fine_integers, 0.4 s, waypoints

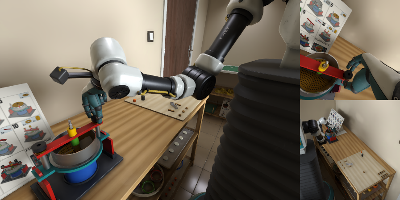R 466 -416 180, -1 0 -100, 5 -100 0, 36, tips 15 21 125, 25 72 126, 6 71 125, -10 42 58, -21 40 53. Base. Camera 593 5 425, -59 -69 -41, -76 65 2
46573,-41554,17963,-31380,-717,141,3593,1495,2087,12456,2450,7243,12607,650,7119,12539,-985,4155,5844,-2143,4044,5313,0,0,0

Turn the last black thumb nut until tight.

46517,-41659,17918,-28868,-12363,187,3574,1504,2148,12450,2346,7184,12508,647,7189,12540,-981,4073,6438,-2145,3981,5744,-4,14,1
